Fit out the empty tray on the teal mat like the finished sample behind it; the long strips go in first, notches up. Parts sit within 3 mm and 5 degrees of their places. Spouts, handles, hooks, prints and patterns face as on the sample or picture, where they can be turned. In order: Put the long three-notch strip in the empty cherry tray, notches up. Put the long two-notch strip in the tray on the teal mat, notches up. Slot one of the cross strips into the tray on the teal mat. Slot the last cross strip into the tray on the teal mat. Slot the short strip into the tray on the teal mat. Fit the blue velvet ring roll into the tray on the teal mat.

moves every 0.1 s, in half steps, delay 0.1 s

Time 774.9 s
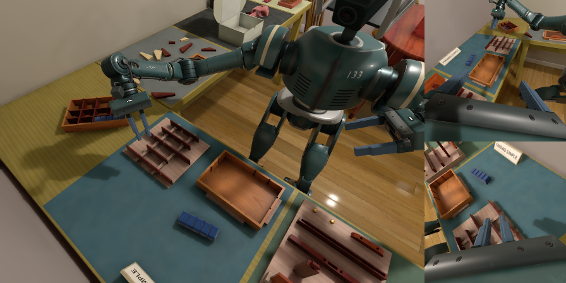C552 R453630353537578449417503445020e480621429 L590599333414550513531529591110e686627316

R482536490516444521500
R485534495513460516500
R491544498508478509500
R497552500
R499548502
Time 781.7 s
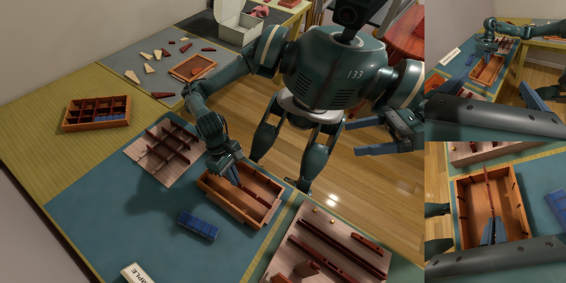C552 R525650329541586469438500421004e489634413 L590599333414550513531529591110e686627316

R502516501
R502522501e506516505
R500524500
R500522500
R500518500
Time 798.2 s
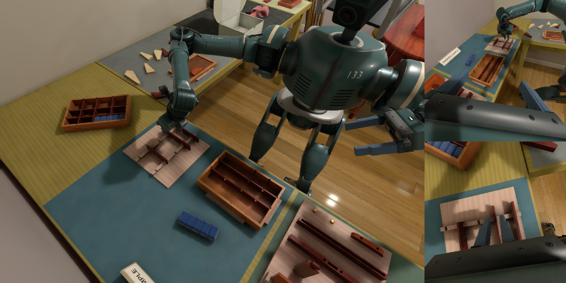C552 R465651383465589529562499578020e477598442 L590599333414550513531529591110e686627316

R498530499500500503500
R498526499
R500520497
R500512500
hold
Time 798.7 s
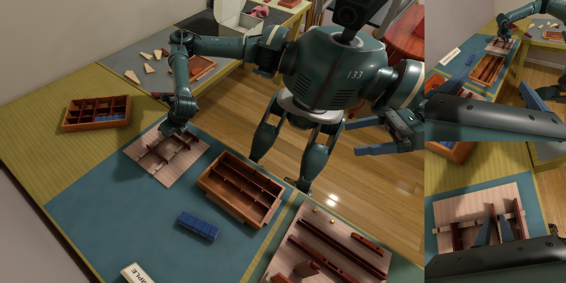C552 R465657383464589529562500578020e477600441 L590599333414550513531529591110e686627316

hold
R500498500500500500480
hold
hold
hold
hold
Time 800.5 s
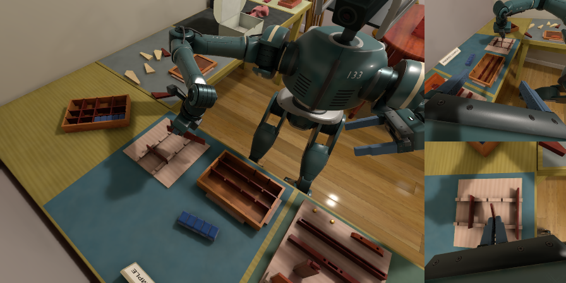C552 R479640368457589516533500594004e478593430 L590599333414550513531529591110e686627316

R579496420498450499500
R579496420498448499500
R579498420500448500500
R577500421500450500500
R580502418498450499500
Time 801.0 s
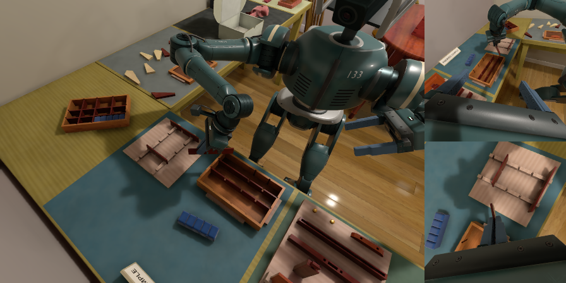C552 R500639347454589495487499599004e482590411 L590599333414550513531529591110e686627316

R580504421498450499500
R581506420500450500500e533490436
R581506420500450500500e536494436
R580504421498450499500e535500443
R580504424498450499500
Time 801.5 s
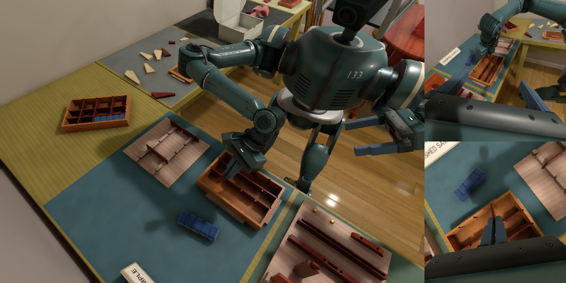C552 R522640325462589475444500583004e491589394 L590599333414550513531529591110e686627316

R577508429500452500500
R561514444500462500500
R542520460498474499500
R521524478498486499500
R506524492
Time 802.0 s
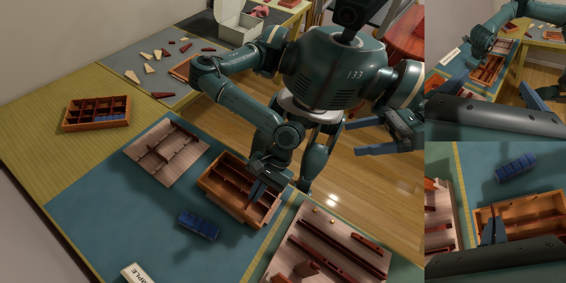C552 R536645312472589465422500562004e499592385 L590599333414550513531529591110e686627316

R503516500
hold
R500500500
hold
hold
hold
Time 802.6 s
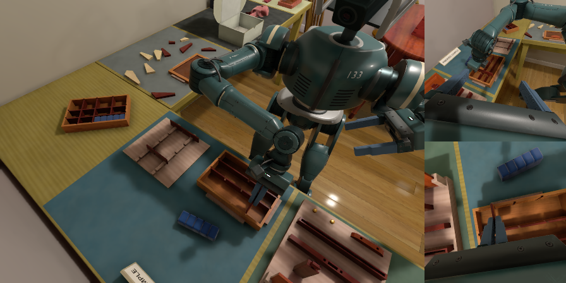C552 R536647312472589465422500562004e499593384 L590599333414550513531529591110e686627316

R500504500
R500506500
R500508500
R502508501
R502510501
R501510498
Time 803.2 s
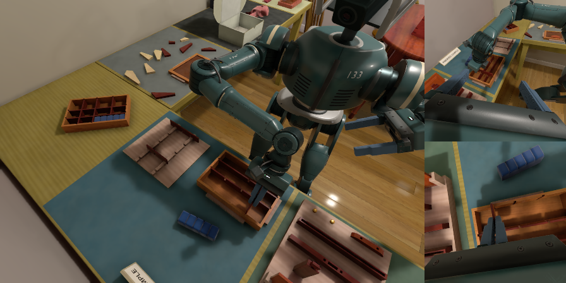C552 R536649312472589465422500562004e499594384 L590599333414550513531529591110e686627316

hold
R500502500
hold
hold
hold
R500504500
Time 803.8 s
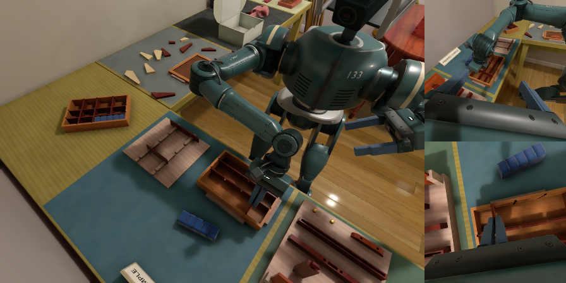C552 R536650312472589465422500562004e499595384 L590599333414550513531529591110e686627316

R500510500
R500512500
R500514500
R500514500
R500498500500500500500
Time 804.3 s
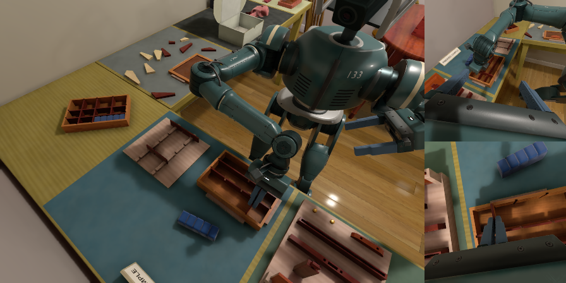C552 R536652312472589464422500562004e499596384 L590599333414550513531529591110e686627316

hold
hold
hold
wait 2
R502500501500500500516
hold
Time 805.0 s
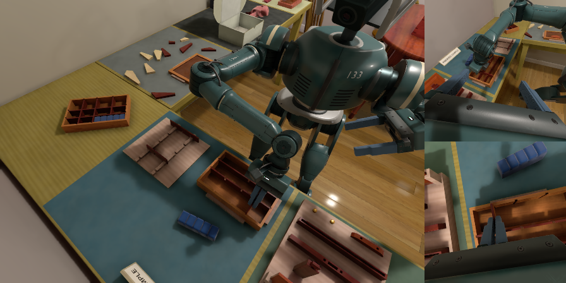C552 R536651312472589464422500562007e499595384 L590599333414550513531529591110e686627316

hold
hold
hold
hold
R500486500
R500474500500498500500
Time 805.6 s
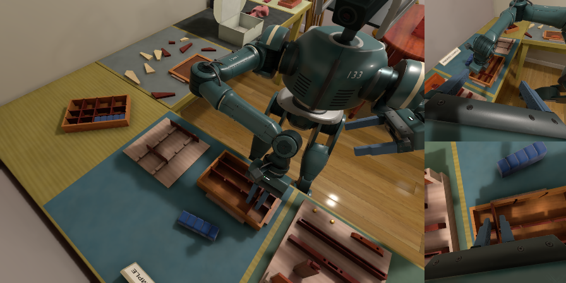C552 R536650312472589465422500562020e499595384 L590599333414550513531529591110e686627316

R505472504506480500500
R509478508513460498516
R512488510517442496500
R514496512521432494500
R515500513522426493500
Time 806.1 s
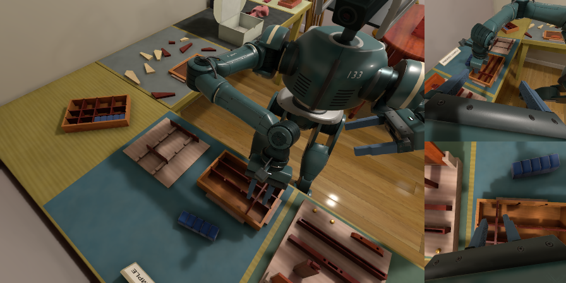C552 R539645314488594468404498527036e495593388 L590599333414550513531529591110e686627316

R514498514522424495500
R513498516521424500500
R511498518522426505500
R511500518521426510500
R510500516519426511500
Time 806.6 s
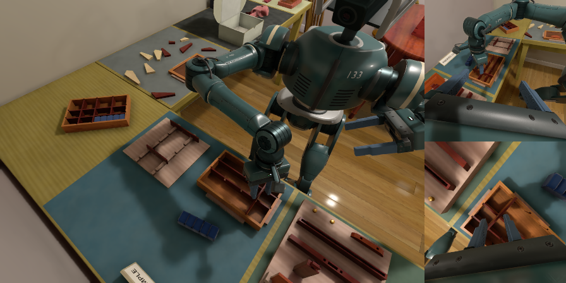C552 R542645318504599486409498459036e496594387 L590599333414550513531529591110e686627316

R507498516519430511500
R504500514518438510500
R502508510512458508500
R503516505505478504500
R500518503502492501500
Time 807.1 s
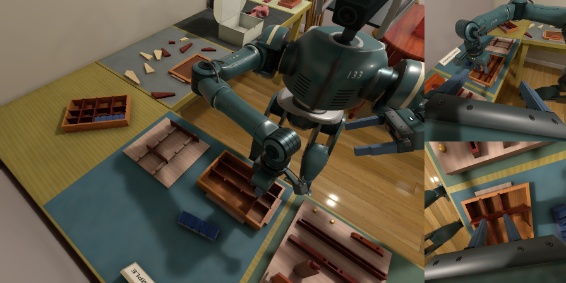C552 R544646321501600500437500422036e500594383 L590599333414550513531529591110e686627316

R500516500
R500516500
R500516500500500500500
R500520500
R498522499
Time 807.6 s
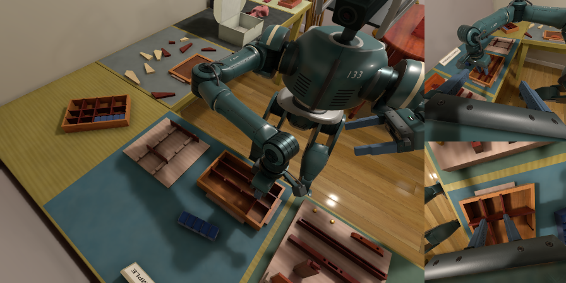C552 R544650322501600500438501422036e500596383 L590599333414550513531529591110e686627316

R500522500
R500522500
hold
hold
hold
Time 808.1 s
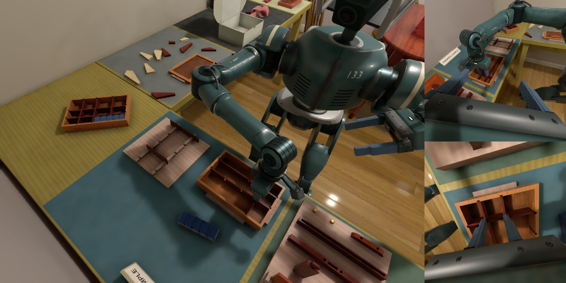C552 R544653322501600500438501422036e500598382 L590599333414550513531529591110e686627316

hold
R500490500
R497474500
R493448505498506499500
R487434512498516499484
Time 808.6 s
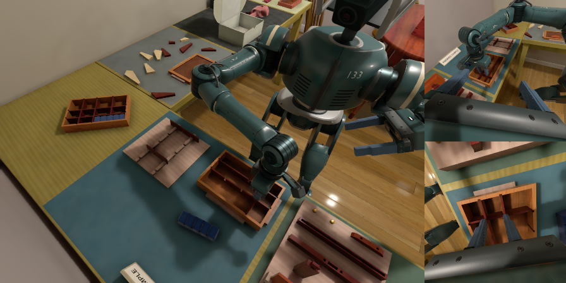C552 R543647322501600500436501423036e499595383 L590599333414550513531529591110e686627316

R470450529494540498500
R454478545491564495500
R443494554490578494500e443492580
R442498556490578494500
R441498557491578495500
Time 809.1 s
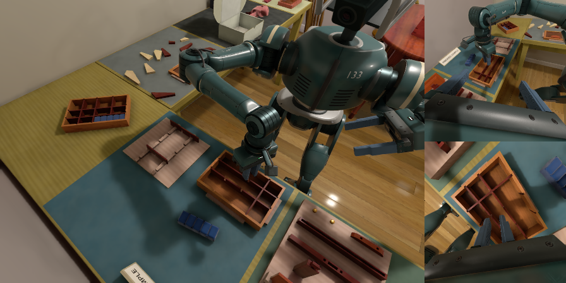C552 R531640334502600491405499468020e487591400 L590599333414550513531529591110e686627316

R438500558490578497500
R438500557490580499500
R438502557489578501500
R435502558490578502500
R435502558490578502500
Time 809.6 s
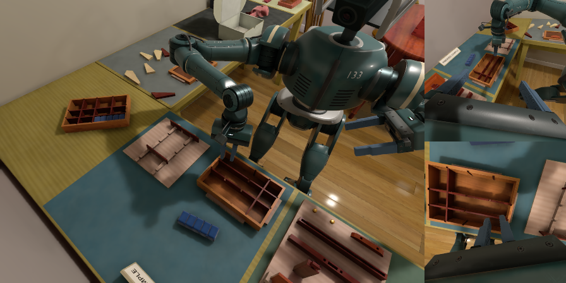C552 R515641349493598482408500539020e479593422 L590599333414550513531529591110e686627316

R435504561490580505500e490500570
R434504562494580508500
R434506562495580509500
R436506563495580509500
R437508565497578510500
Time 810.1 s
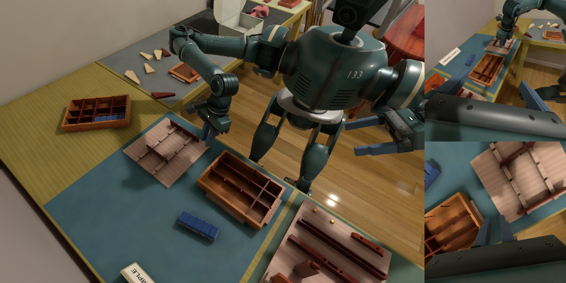C552 R497642365474596487458500591020e477594439 L590599333414550513531529591110e686627316

R436508566497578510500
R436508566498578512500
R437508567502580513500
R440510567504580511500
R443510564504576511500e503502524
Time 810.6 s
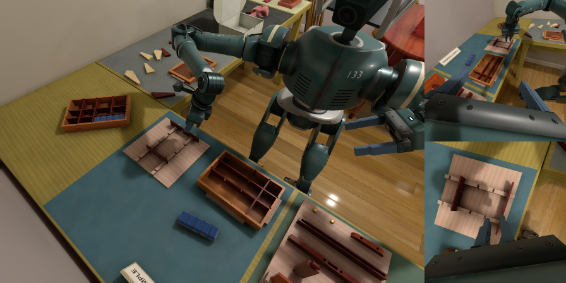C552 R481644383463592511529500596020e478597448 L590599333414550513531529591110e686627316

R453512555502566510500e503500518
R465514541504552508500
R479520524502528504500
R491522511502508501500
R499516504
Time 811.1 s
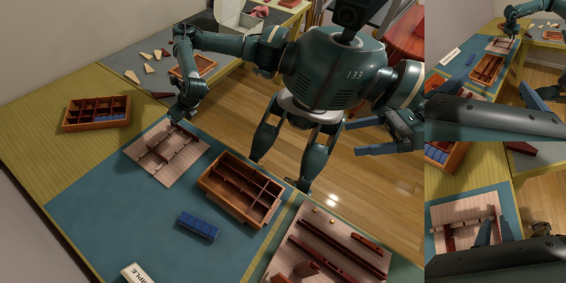C552 R473649393465590527563501578020e479598452 L590599333414550513531529591110e686627316

R500506500500500500500
hold
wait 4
R498500499
hold
hold
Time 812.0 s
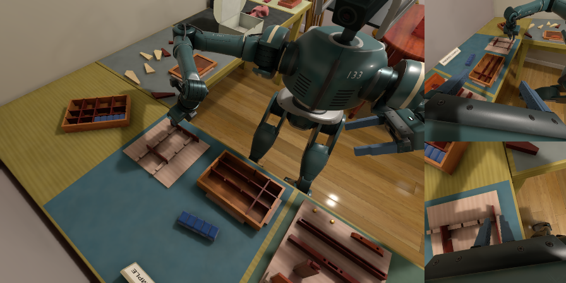C552 R472649393465590527563501578020e478599452 L590599333414550513531529591110e686627316

hold
R498514499
R498528499503500500500
R498532499
R500528500
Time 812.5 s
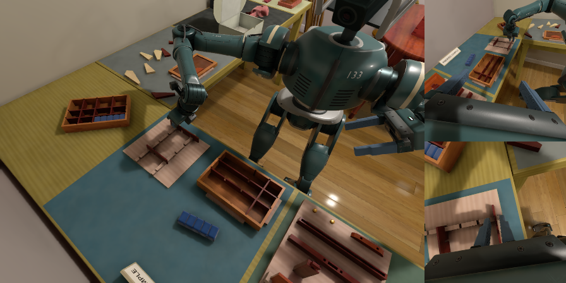C552 R472654392465589528563500578020e478599450 L590599333414550513531529591110e686627316

R500518500
hold
R500500500
R500500500500498500480
hold
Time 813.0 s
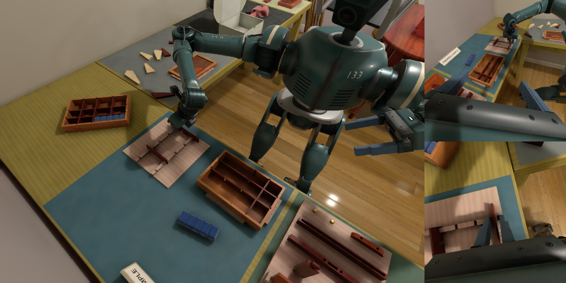C552 R472656392465589528562500578020e478600450 L590599333414550513531529591110e686627316

hold
hold
hold
hold
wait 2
R498486499
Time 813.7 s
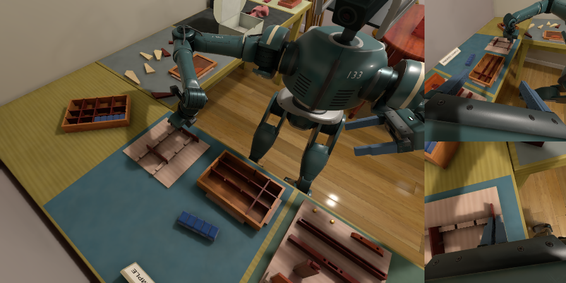C552 R472656392465589528562500578004e478600450 L590599333414550513531529591110e686627316

R498470499
R500442497
R508426491500498500500
R528436461500478500500
R548460431500456500500e495474444
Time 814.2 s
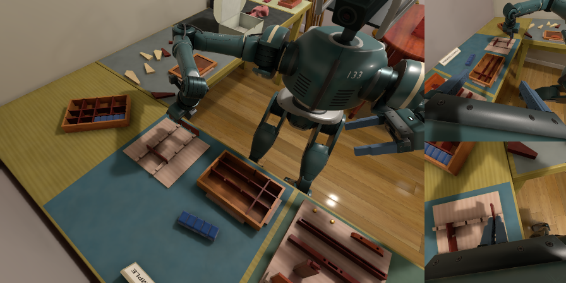C552 R474642389463590525557500582004e478597448 L590599333414550513531529591110e686627316

R560480414501446498500
R564490410501444498500
R565498408498442499500
R569498406498442499500
R569498406498442499500
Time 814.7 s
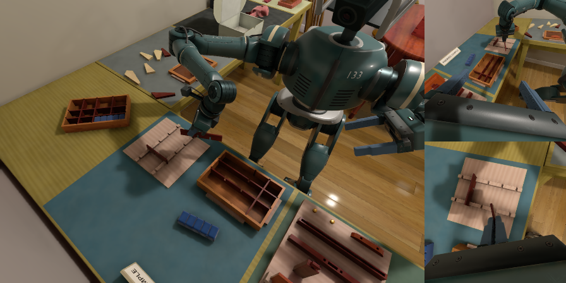C552 R491639365456590505509499600004e478592428 L590599333414550513531529591110e686627316

R569500406500442500500e515484426
R568502408499444502500
R568504408497444500500
R569506409498444499500
R568506411500444500500
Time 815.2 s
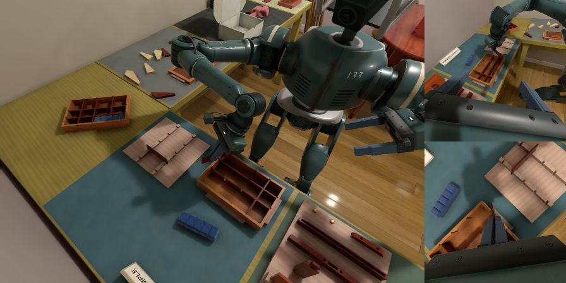C552 R510640340460590482458500591004e484590408 L590599333414550513531529591110e686627316

R569508409500444500500
R564510415498446499500
R553514432498456499500
R536518455498470499500
R518524476500484500500e507508485
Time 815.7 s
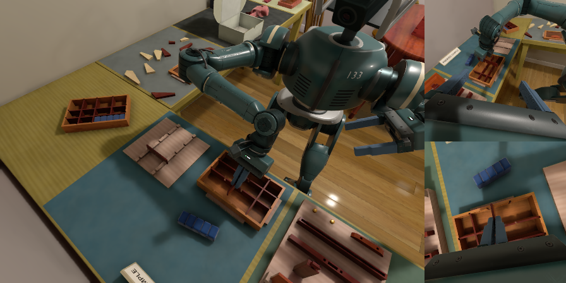C552 R525643321471590467424500565004e490593395 L590599333414550513531529591110e686627316

R508526491e502504494
R501516498
hold
hold
hold
hold
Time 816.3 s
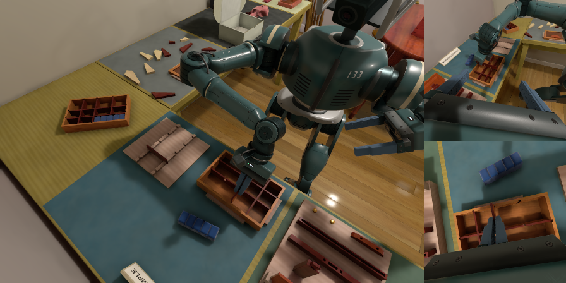C552 R526647320472590466422499563004e491593394 L590599333414550513531529591110e686627316

R500502500497500500500
R500504500496500502500
R499508502
R500508500
R500510500
R500508500
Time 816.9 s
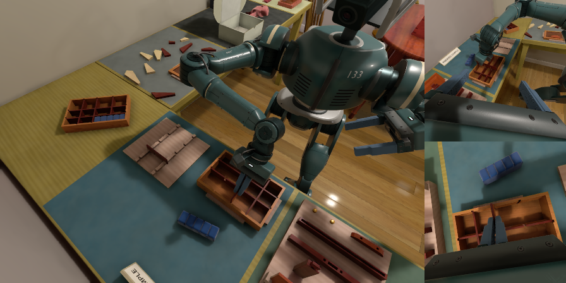C552 R526648320471589465422500563004e491594394 L590599333414550513531529591110e686627316

R500506500
R500504500
hold
hold
R500504500
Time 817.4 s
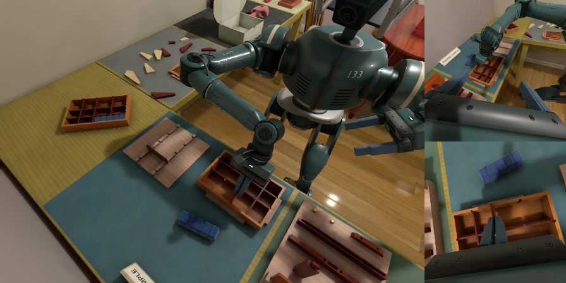C552 R526649320471589465422500563004e491595394 L590599333414550513531529591110e686627316

R500506500
R500510500
R500512500
R500514500
R500500500
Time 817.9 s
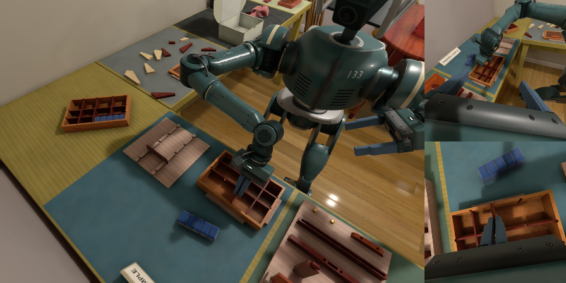C552 R526651320472589465422500563004e491596394 L590599333414550513531529591110e686627316

hold
hold
hold
hold
hold
R500500500500500500516
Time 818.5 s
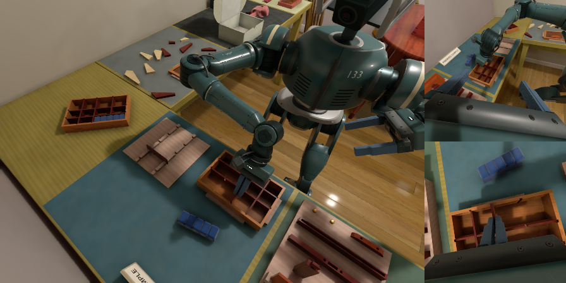C552 R526651320471589465422500563004e491595394 L590599333414550513531529591110e686627316

hold
hold
hold
hold
hold
R500486500
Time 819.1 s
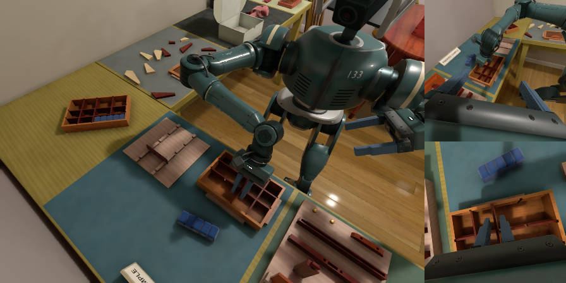C552 R526651320471589465422500563020e491595394 L590599333414550513531529591110e686627316

R500474500501496498500
R505472504507480498500
R509478508513460498516
R512488510517442496500
R515496513521430494500
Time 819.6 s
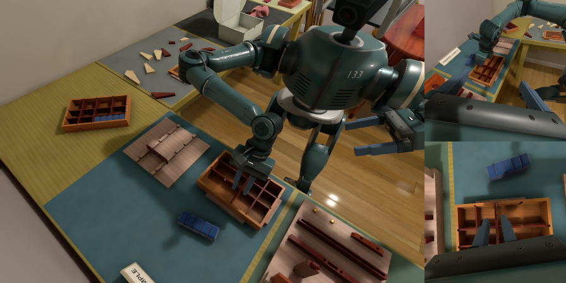C552 R528645321483592466408498540034e489593397 L590599333414550513531529591110e686627316

R515500513522426493500
R517500514521426494500
R513500516521426500500
R511500518522426505500
R510498516521424510500
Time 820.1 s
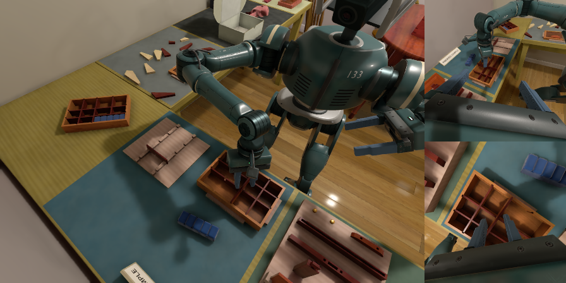C552 R531645325504598482404499473036e488594398 L590599333414550513531529591110e686627316

R509498518519426511500
R507498516519430511500
R505500512518438510500
R504508508512456508500
R502514507507476504500
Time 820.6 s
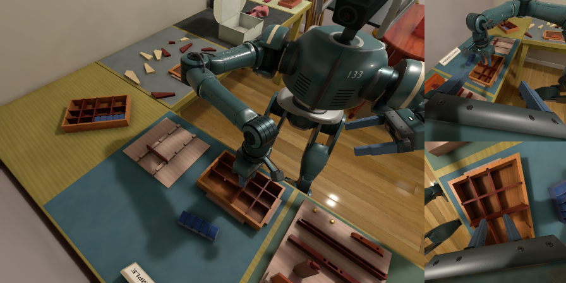C552 R533645329501600500435500424036e492593392 L590599333414550513531529591110e686627316

R500518503
R500518500
R500516500
R500516500
R499522502
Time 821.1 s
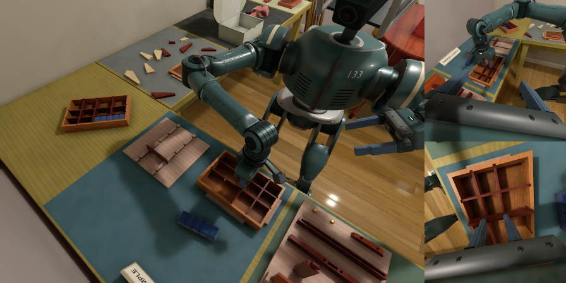C552 R533649329501600501438501422036e492595392 L590599333414550513531529591110e686627316

R499524502
R499522502e500500500
R500520500
hold
hold
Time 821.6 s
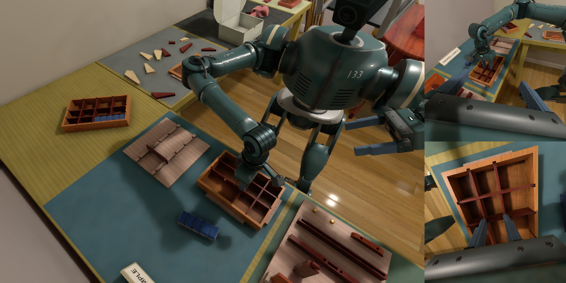C552 R533653330500600501438501422036e492596392 L590599333414550513531529591110e686627316

hold
hold
R500490500
R497474500
R490446502498500499500
R477434509497500497484
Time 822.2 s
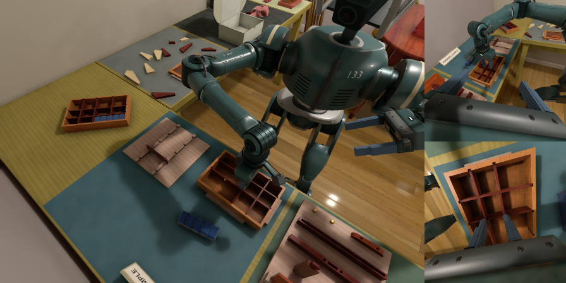C552 R533647330501600501438501422036e492593393 L590599333414550513531529591110e686627316

R446450520492500491500
R416480531489500485500
R401498536487500484500
R401502536487500484500
R404502536487500484500
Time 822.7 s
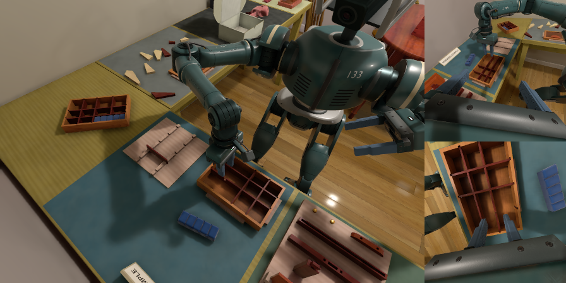C552 R512641337513599491438501422027e481595413 L590599333414550513531529591110e686627316

R401502536486500486500
R401506536486500486500
R402508538489500485500
R399510538489500485500
R402512538486500486500
